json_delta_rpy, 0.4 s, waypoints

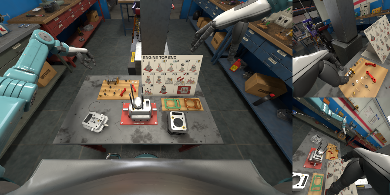R 435 -218 461, 0 0 -100, 50 87 0, 96, tips 15 -12 123, 21 106 124, 4 106 125. L 636 337 257, -14 -35 -93, -94 34 1, 12, tips 15 -28 124, 15 -65 125, 6 -44 75. Base. Head 0 55. Camera 124 0 641, 57 0 -82, 0 -100 0

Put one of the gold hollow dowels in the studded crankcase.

{"right": {"position": {"x": 0.2, "y": 0.3, "z": -95.4}, "rotation": {"roll": 0.0, "pitch": 0.0, "yaw": 0.1}, "thumb": {"thumb_x": 0.0, "thumb_y": 0.1, "thumb_z": 0.0}}, "left": {"position": {"x": 0.4, "y": 0.1, "z": -95.7}, "rotation": {"roll": -0.1, "pitch": 0.1, "yaw": 0.0}, "thumb": {"thumb_x": -0.5, "thumb_y": 0.3, "thumb_z": -0.2}, "index": {"index_x": -0.3, "index_y": -0.4, "index_z": 0.0}, "middle": {"middle_x": -0.1, "middle_y": 0.7, "middle_z": 0.0}}, "head": {"pan": -0.1, "tilt": 0.1}}
